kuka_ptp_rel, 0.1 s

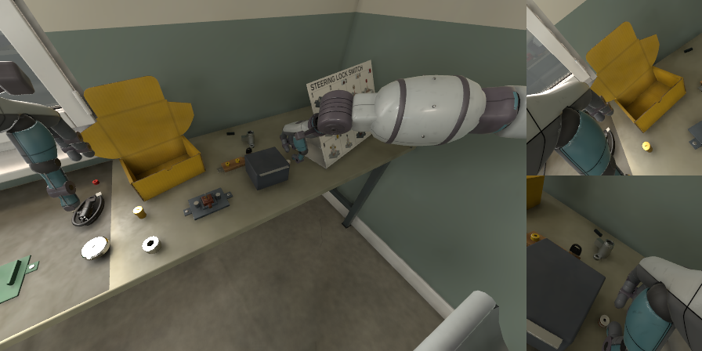R joints 132 79 -107 124 51 -55 59, 683 -374 46, 5 0 -100, 100 -1 5, 12, tips 24 35 133, 26 82 135, 9 54 93. L joints 121 55 -66 133 66 -97 71, 628 159 240, 0 0 -100, -100 0 0, 119, tips 22 14 152, 30 -130 154, 6 -130 154. Torso joints 282. Base. Camera 249 -37 483, 63 -32 -71, -46 -89 0

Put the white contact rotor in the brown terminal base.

R: PTP_REL {A1 -1.06, A2 -0.62, A3 -0.13, A4 -0.72, A5 -1.08, A6 0.78, A7 0.73}
